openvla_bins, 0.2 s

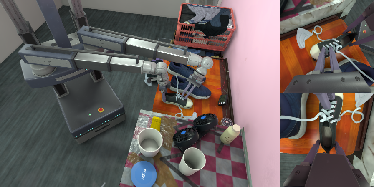R 161 21 1088, 20 64 74, -26 76 -59, 50. L 274 17 1050, -41 79 46, -80 -55 23, 13. Camera 912, -1 -61 -80

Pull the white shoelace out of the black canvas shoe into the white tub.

128 128 128 128 128 128 132 128 128 127 129 118 117 40
